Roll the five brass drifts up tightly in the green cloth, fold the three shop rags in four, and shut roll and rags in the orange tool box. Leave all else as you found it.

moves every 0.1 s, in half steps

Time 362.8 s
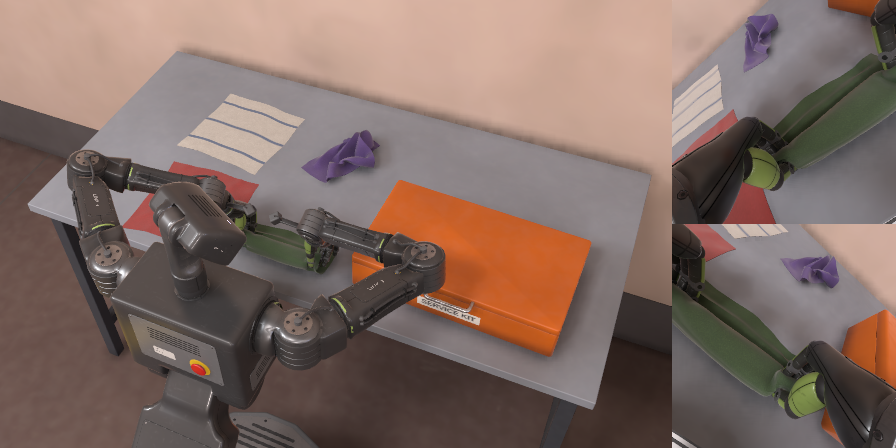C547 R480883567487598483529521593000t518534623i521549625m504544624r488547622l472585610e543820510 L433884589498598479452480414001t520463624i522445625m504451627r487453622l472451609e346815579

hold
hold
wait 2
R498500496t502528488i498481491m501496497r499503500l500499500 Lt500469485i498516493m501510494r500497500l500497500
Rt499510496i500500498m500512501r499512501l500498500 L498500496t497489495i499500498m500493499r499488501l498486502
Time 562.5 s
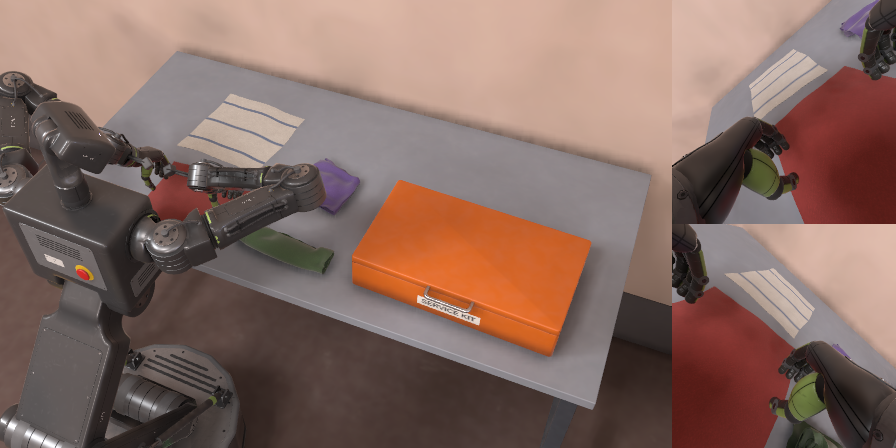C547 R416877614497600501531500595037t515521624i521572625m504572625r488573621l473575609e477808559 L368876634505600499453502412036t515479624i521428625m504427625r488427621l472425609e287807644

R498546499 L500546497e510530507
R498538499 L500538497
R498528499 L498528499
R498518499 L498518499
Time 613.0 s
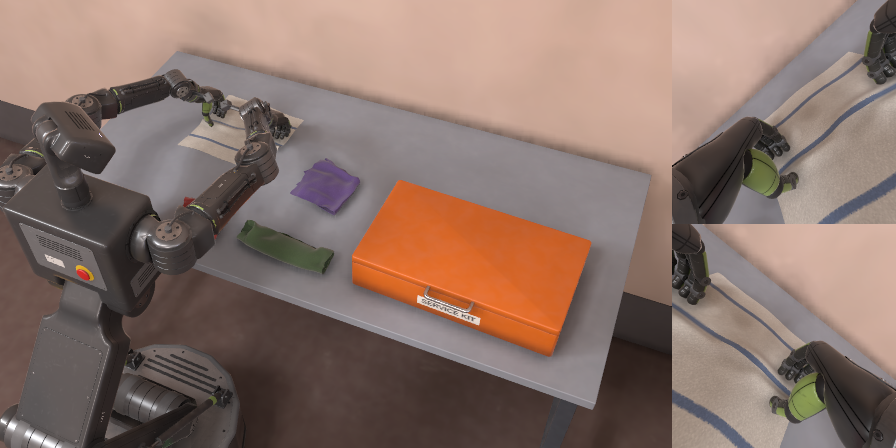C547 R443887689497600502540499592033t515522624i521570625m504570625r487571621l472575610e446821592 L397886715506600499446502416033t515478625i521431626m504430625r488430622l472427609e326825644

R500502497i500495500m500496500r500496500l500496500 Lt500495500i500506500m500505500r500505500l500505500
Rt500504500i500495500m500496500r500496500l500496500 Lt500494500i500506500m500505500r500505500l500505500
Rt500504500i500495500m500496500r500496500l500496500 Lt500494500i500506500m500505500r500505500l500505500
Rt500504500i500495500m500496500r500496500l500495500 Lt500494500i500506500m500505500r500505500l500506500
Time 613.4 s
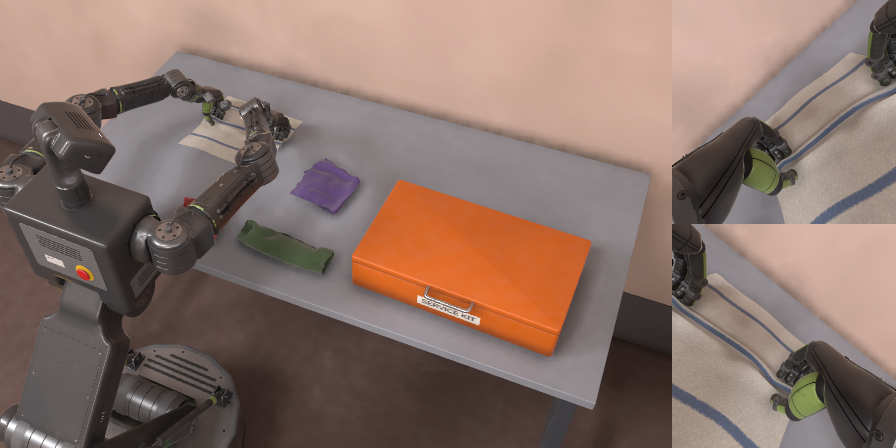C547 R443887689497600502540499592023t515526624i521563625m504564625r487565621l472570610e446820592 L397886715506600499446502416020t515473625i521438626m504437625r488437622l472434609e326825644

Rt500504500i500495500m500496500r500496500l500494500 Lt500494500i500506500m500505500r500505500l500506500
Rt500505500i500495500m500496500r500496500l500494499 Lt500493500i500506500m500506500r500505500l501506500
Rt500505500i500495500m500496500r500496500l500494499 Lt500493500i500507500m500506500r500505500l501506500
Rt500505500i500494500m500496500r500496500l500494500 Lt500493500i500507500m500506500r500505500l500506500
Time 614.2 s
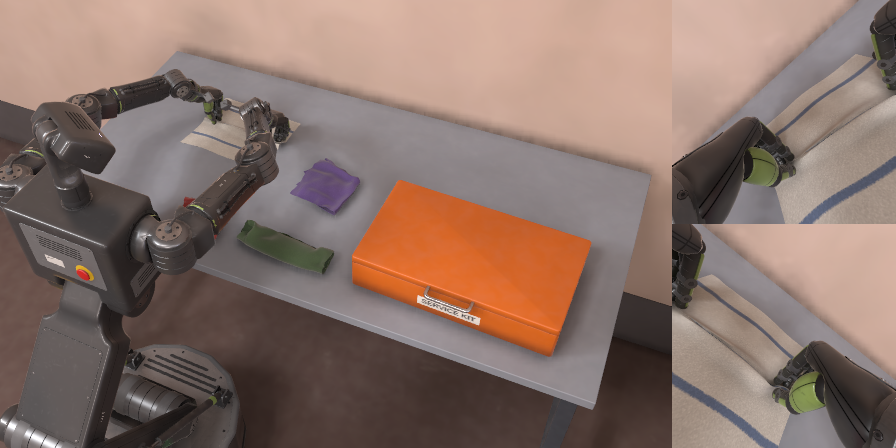C547 R443887689497600502540499592003t515535625i522551626m504554625r487555621l472555609e446820592 L398885715506600499446503416002t515467626i522449626m503449626r488449622l472450610e326825644

Rt500506500m500495500r500495500l500495500 L497508498t501482495i499508497m501504498
Rt500502500m500495500r500495500l500495500 Lt502476492i498511496m501504497
Rt500501499i499497499m500494499r500495500 Lt502475491i498512495m501506497
Rt500508498i499498499m500498499r500495500
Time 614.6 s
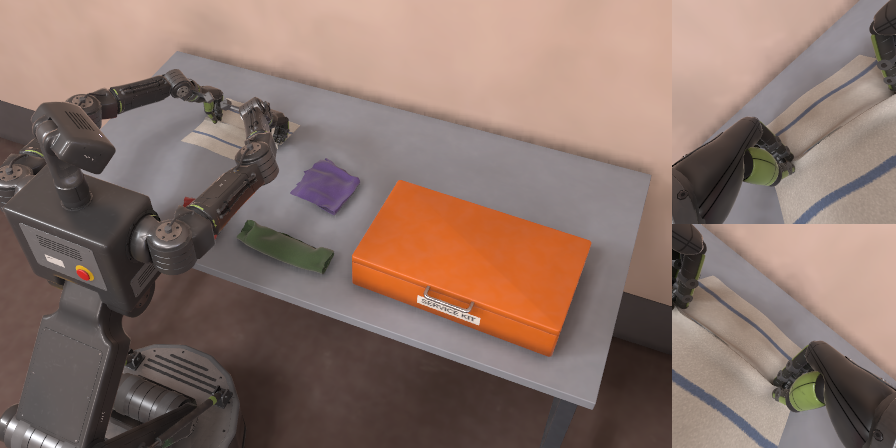C547 R443886689497600503540499592001t515534626i522549625m504551626r487550622l472550610e446820592 L398885715506600499446503416000t515463625i521448626m504448626r488453622l472451610e326825644

Rt501516496i499495498m500498498
Rt502522493i499492497m500497497 Lt502478492
Rt502522492i498490496m501495497
hold
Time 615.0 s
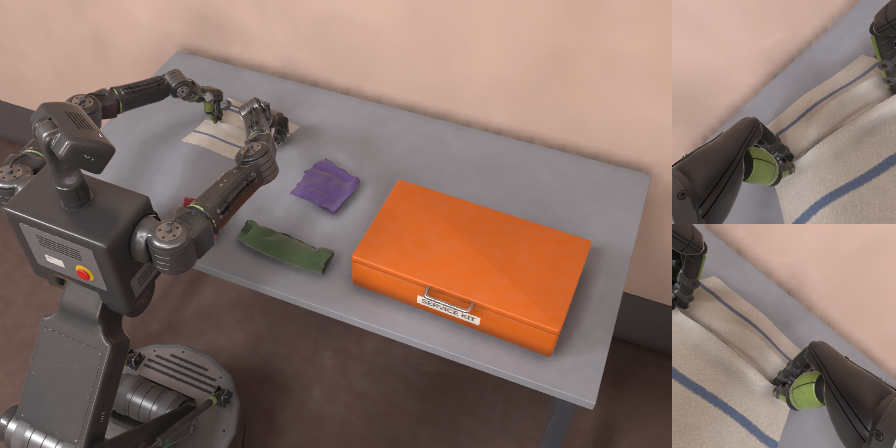C547 R443886689497600503540499592000t515537625i521551626m504552625r487547622l472549609e446820592 L398885715506600499446503416000t515463625i521448626m504448626r488453622l472451610e326825644

Rt502521492 L495508497
Ri499488495
hold
R501504498
R500504497 L497508498
hold
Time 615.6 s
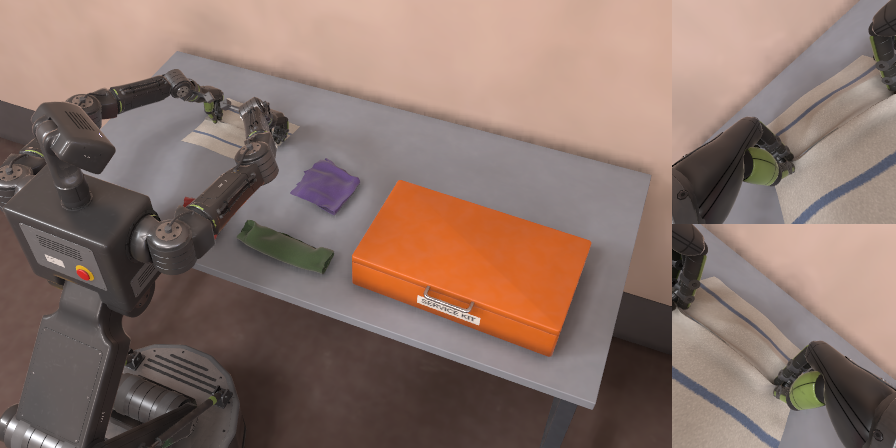C547 R443886689497600503540499592000t514538625i521551626m505552625r487547622l472549609e446820592 L398885715506600499446503416000t515463625i521448626m504448626r488453622l472451610e326825644

L496508495
L496508495
hold
R500504497
R498504499 L498508496
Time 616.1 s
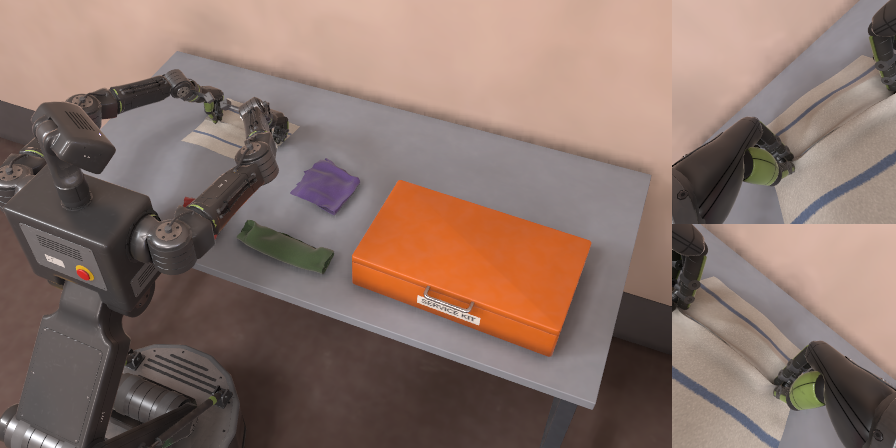C547 R443886689497600503540499592000t514537625i521551626m505552625r487547622l472549609e446820592 L398885715506600499446503416000t515463625i521448626m504448626r488453622l472451610e326824644

hold
hold
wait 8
R498498496 L496502495
R498492496e499492502 L496496495
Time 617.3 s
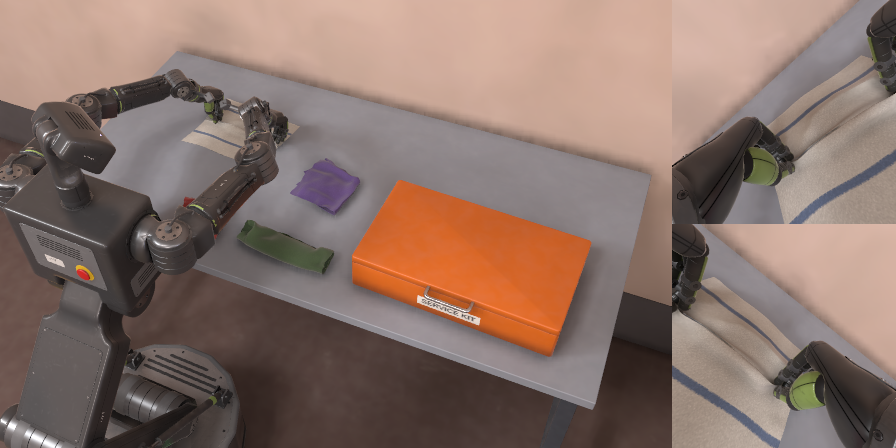C547 R442886689497600502540499592000t514538625i521552626m505551625r487547622l472549609e446820592 L398885714506600499446502416000t515462625i521448626m504448626r488453622l472451610e326824644

R500484497e500484497 L495488497
R501474496501500498500 L495478497
R500468493 L496470495503500500500
R500470493501500498500 L496470495
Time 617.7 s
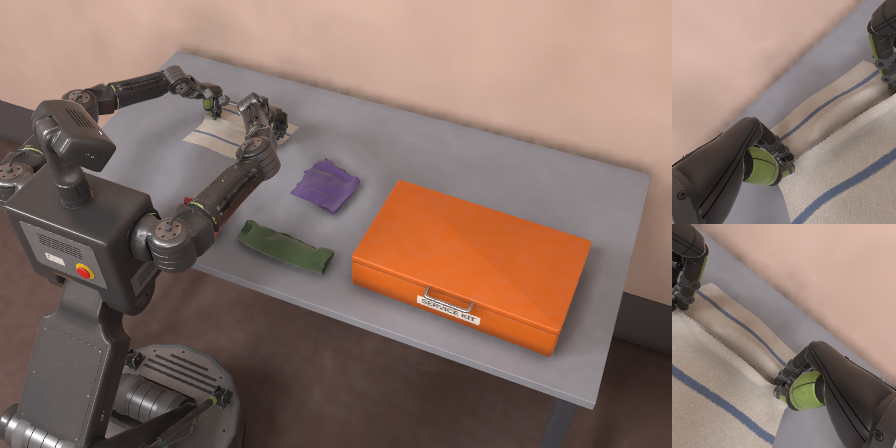C547 R443881689497600503540499592000t514538625i521552626m505551625r487547622l472549609e447816591 L398881714506600500446503416000t515462625i521448626m504448626r488453622l472451610e324821645

R501472496 L498474496
R498478496 L500476497
R500482497 L498482496
R500488497 L497488498501500498500
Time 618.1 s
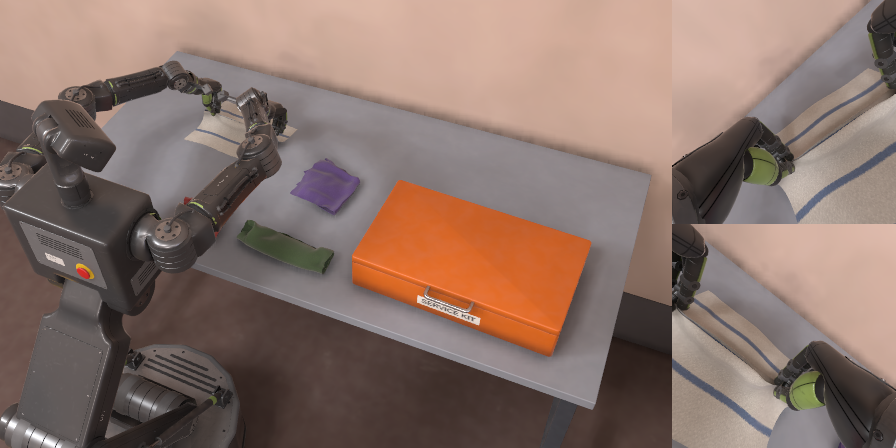C547 R443877689498600503540498592000t514538625i521552626m505551625r487547622l472549609e448814591 L397877714506600500446503416000t515462625i521448626m504448626r488453622l472451610e323819645

R500492497
hold
hold
hold
R501484496503500500500 L499482494
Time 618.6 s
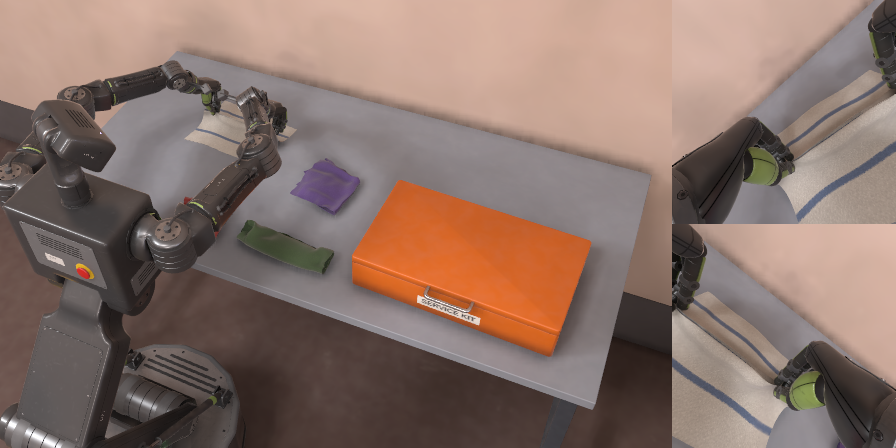C547 R443877689498600503540498592000t514538625i521552626m505551625r487547622l472549609e448814590 L397877714507600500446504416000t515462625i521448626m504448626r488453622l472451610e322819645

R499466494 L497464493502500501500
R497448490503500500500 L494446491503500500500
R495438487504500498500 L492438487504500498500
R494436484e509462487 L490434486
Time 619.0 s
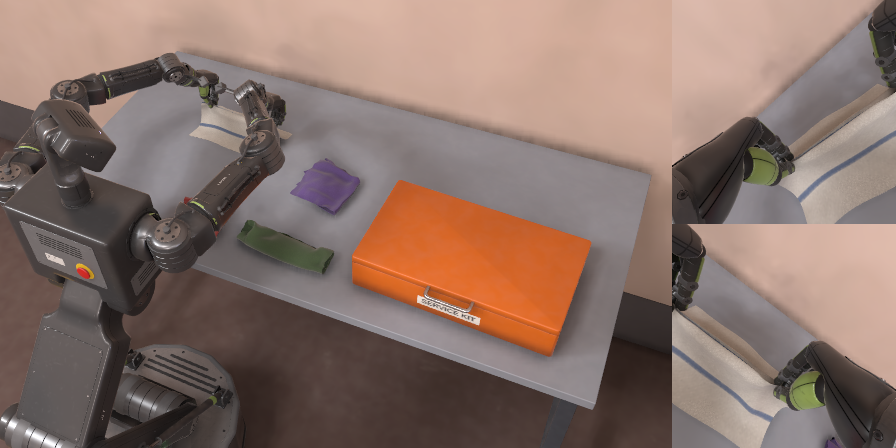C547 R442869688498600505540496592000t514538625i521552626m505551625r487547622l472549609e451808588 L397869713507600502446505416000t515462625i521448626m504448626r488453622l472451610e318814646

R493438483503500500500e508462486 L490438483503500500500e480464501
R488440479501498498500 L485440480503498500500
R482440477 L477440477
R473440476500498500500 L468442473500498500500
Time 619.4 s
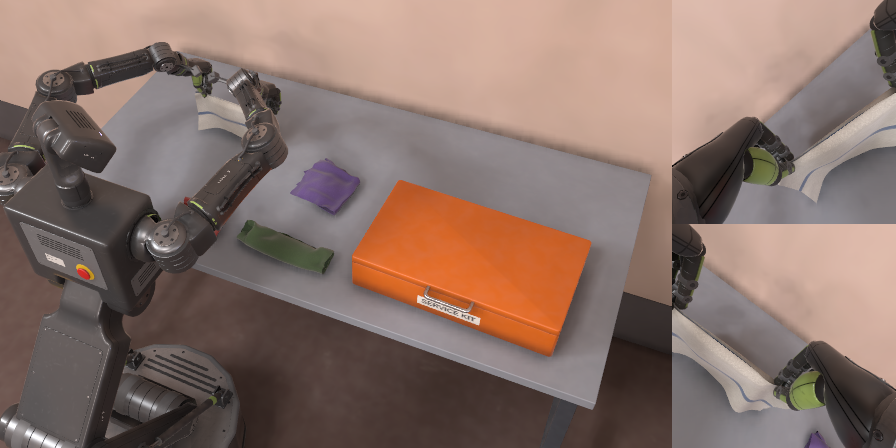C547 R439855684499600507539494592000t514538625i521552626m505551625r487547622l472549609e453800585 L394854709508600504447508415000t515462625i521448626m504448626r488453622l472451610e311806646

R464444475500498500500 L459444471
R459452471500496500500 L454450468497498500500
R457462470e497470490 L453460467499496502500e450474492
R459476468 L454476465e450480492
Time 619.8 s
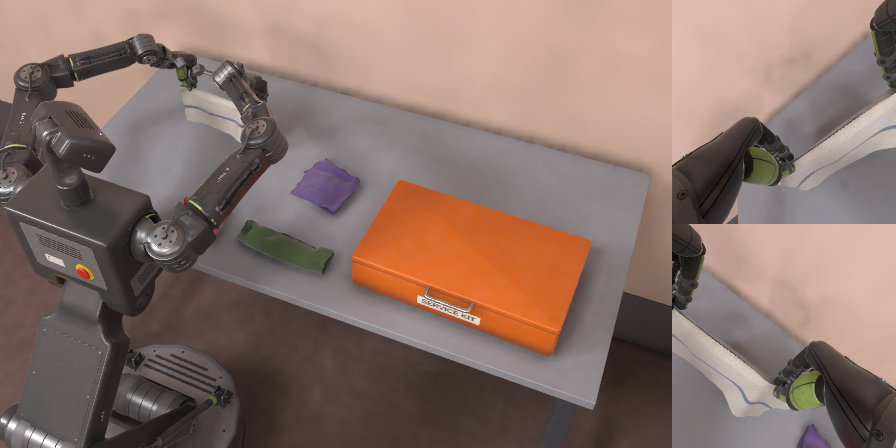C547 R431844679499600507537494593000t514538625i521552626m505551625r487547622l472549609e454793582 L385844703508600504449508414000t515462625i521448626m504448626r488453622l472451610e300799645

R459488468497498500500 L455490463499498502500e450490492
R460496467 L457498464497498500500e448498490
R460498467497498500500 L457498464e451498490
R461498465 L455498463e452498488
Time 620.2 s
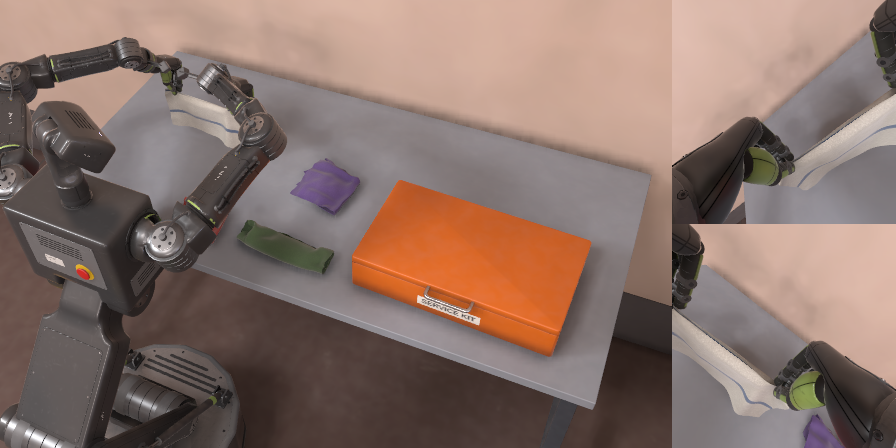C547 R422843672499600506536495593000t514538625i521552626m505551625r487547622l472549609e453789580 L375843695508600504450507414000t515462625i521448626m504448626r488453622l472451610e288798643

R459498464 L453498462497498500500
R458498463499498502500 L454500461496498502500
R458498463 L454498461
R456498462497498500500 L453498459
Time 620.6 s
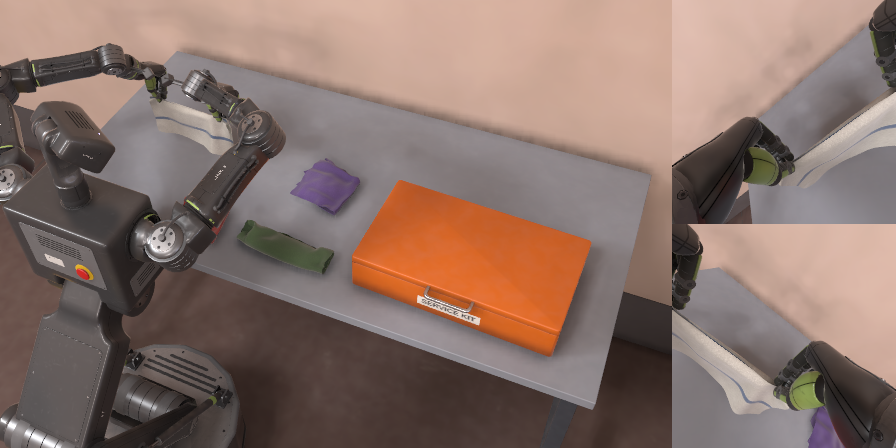C547 R412843665498600505535496593000t515538625i521552626m505551625r487547622l472549609e453787579 L365843687507600503451506413000t515462625i521448626m504448626r488453622l472451610e277798639

R454498461 L451498458499498502500
R456498459e488484499 L449498457
R457500457499498502500e488484499 L451498455497498500500e452502474
R455500456497498500500 L451498455
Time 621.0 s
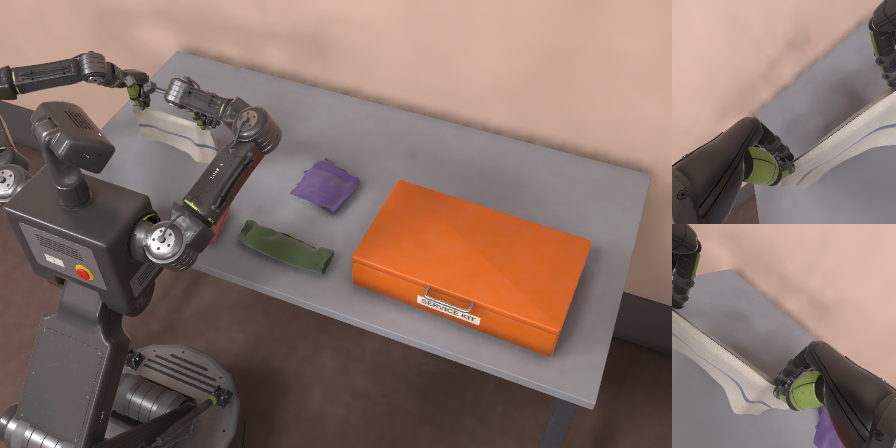C547 R402843656498600505534497594000t515538625i521552626m505551625r487547622l472549609e451783579 L355843678507600502452505412000t515462625i521448626m504448626r488453622l472451610e266799634

R453498455497498500500 L449498454
R452498454 L447498453498500503500
R450498453497498500500 L446498452498498503500
R451500451e477482506 L447498450
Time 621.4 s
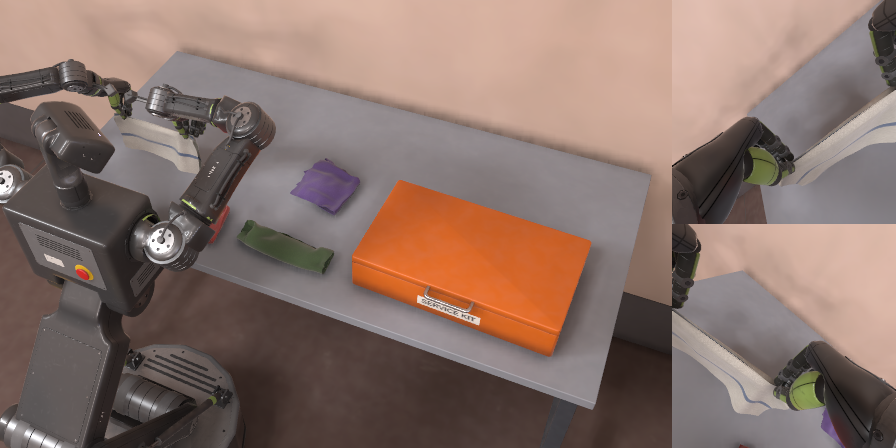C547 R391843647497600503533498594000t515538625i521552626m505551625r487547622l472549609e447781580 L344843668506600501453504412000t515462625i521448626m504448626r488453622l472451610e255802626

R451500451 L447498450497498500500
R455498456 L451496455
R462498461497498500500 L459498461
R473500469 L469498471
